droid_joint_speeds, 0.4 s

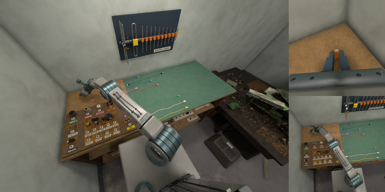R joints -26 77 0 45 68 34 87, 754 463 49, 30 72 -62, 93 -38 1, 13. Torso joints 521. Base. Camera -6 122 746, 58 -23 -78, -37 -93 0

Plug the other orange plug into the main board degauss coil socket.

[-0.02, -0.08, 0.00, 0.14, -0.01, -0.07, -0.10, 1.00, 0.000, 0.000, 0.000, 0.000]
